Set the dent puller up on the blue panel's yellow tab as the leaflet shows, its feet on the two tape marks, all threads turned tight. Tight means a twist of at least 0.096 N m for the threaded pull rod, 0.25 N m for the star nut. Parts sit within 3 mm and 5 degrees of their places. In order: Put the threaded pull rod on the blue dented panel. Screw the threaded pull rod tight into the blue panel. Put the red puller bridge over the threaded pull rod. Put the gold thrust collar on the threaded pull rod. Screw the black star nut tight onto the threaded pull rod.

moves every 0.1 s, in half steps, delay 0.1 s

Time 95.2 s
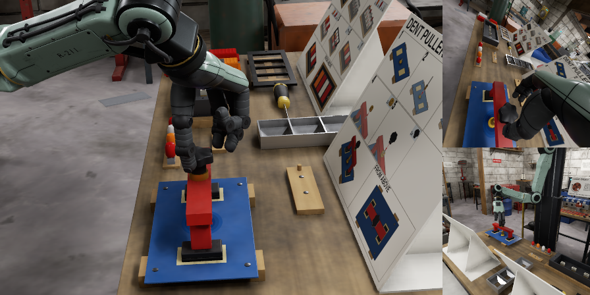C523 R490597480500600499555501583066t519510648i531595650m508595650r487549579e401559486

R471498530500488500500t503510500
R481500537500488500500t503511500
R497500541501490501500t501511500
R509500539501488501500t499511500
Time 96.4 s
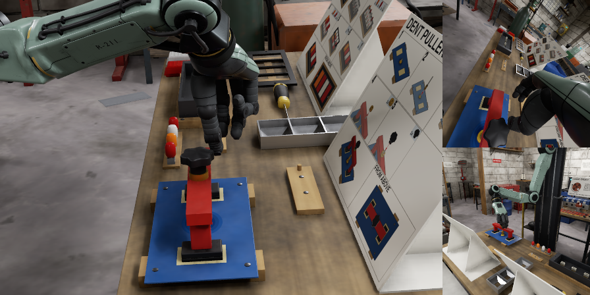C523 R496597488500600499532501595048t515528648i531595650m508595650r487549579e410557485

R479502461500488500500t503483501
R468500467501488501500t506501501i500498500m500498500
R458500469500490500500t508506501i500495500m500495500
R458500471499492501500t506502500
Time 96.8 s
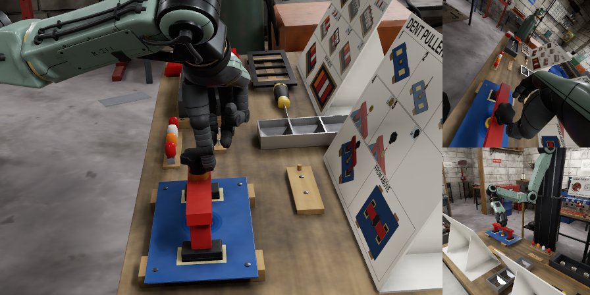C523 R490597479501600500522500597057t514517649i531593650m508593650r487549579e410556482

R474500484499494501500i500495500m500495500
Rt502497500i500495500m500495500
Ri500495500m500495500
Ri500495500m500495500
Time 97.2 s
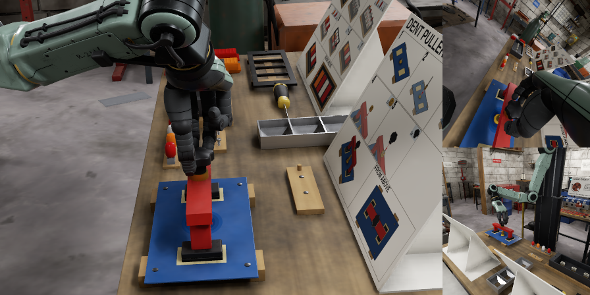C523 R486597477500600500520500598052t519516649i531586650m508587650r487549579e409557482

Rt500502500i500499500m500499500
Rt501511499i499496499m500497499r500500499
Rt501522497i499491498m500492497r500500496
Rt502531493i498486496m499486495
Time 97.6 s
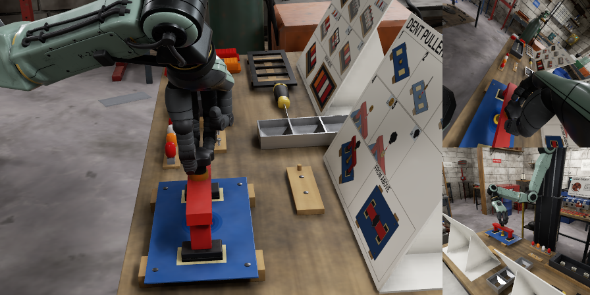C523 R486597477500600499520501598044t520522648i531585650m508585650r487549579e409557482

Rt502527493i498485496m499486495r500500496
Rt502529493i498482496m499483495r500500497
R501500499500510500500r500500497
R501500499500538500500r500501497
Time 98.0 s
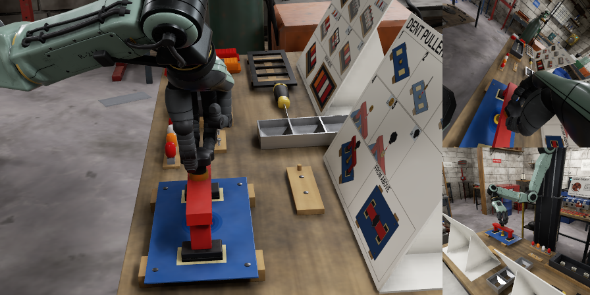C523 R486597477500600500522501597040t519524648i531583650m508584650r487549573e409557482

R501500499500562500500r500501497
R500500497500570500500
R500500497499572499500t503530492r500501497
R500500497499572499500
